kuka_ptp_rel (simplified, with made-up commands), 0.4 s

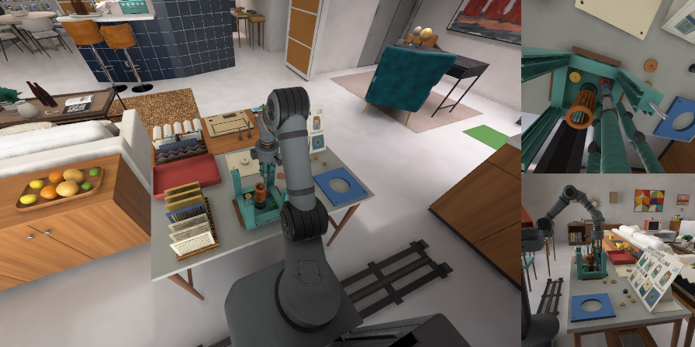R joints 23 -15 35 105 -12 48 -80, 567 -112 164, -1 0 -100, 86 -51 -1, 33. Torso joints 800. Base. Camera 13 139 853, 62 -25 -74, -37 -93 0

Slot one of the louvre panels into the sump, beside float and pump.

PTP_REL {A1 0.00, A2 0.03, A3 -1.50, A4 -0.54, A5 -0.69, A6 2.40, A7 -0.71}
GRIP(32.4)
